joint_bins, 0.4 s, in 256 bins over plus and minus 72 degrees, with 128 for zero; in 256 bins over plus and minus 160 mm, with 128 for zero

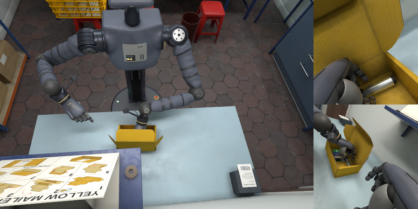R joints -19 58 28 134 85 -69 -5, 378 -281 178, 4 24 -97, 81 56 17, 44, tips 15 6 124, 15 87 126, 6 43 74, -10 40 66, -21 38 59. L joints 50 22 -83 105 4 -64 85, 512 -64 32, 20 -29 -93, -95 17 -26, 23, tips 14 -19 125, 15 -71 126, 7 -44 74, -10 -41 65, -22 -40 58. Torso joints 689. Base. Camera 799 -30 1071, -44 12 -89, 15 99 6

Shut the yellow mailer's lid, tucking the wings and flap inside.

128 128 128 128 128 128 128 119 128 128 128 128 128 128 128 128 128 128 128 128 128 128 128 137 130 132 141 140 116 125 51 129 124 127 128 128 128 128 128 128 128 129 129 128 129 129 128 128 128 128
